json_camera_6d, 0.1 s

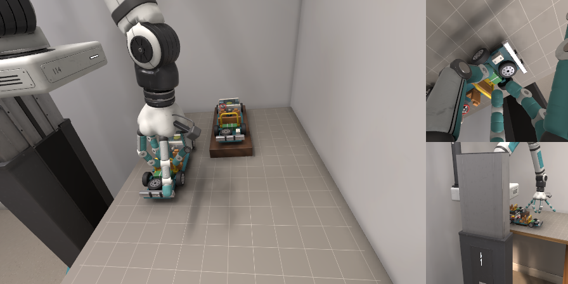R -114 42 484, -5 83 56, -99 -10 5, 28, tips 0 -22 147, 113 -37 129, 12 17 146, -13 18 147, -112 -36 129. Base. Camera 406, -11 -83 -55
{"arm": {"position": [-0.114, 0.042, 0.484], "rotation": [-0.095, 0.553, -0.828, -0.994, -0.095, 0.051], "gripper": 0.028, "thumb": [0.000, -0.022, 0.147], "index": [0.113, -0.037, 0.129], "middle": [0.012, 0.017, 0.146], "ring": [-0.013, 0.018, 0.147], "little": [-0.112, -0.036, 0.129]}, "base": [0.000, 0.000, 0.000]}

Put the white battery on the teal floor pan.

{"arm": {"position": [-0.106, 0.007, 0.468], "rotation": [-0.095, 0.553, -0.827, -0.995, -0.027, 0.096], "gripper": 0.048, "thumb": [0.000, -0.033, 0.147], "index": [0.113, -0.037, 0.129], "middle": [0.019, 0.027, 0.146], "ring": [-0.020, 0.027, 0.147], "little": [-0.112, -0.036, 0.129]}, "base": [0.000, 0.000, 0.000]}
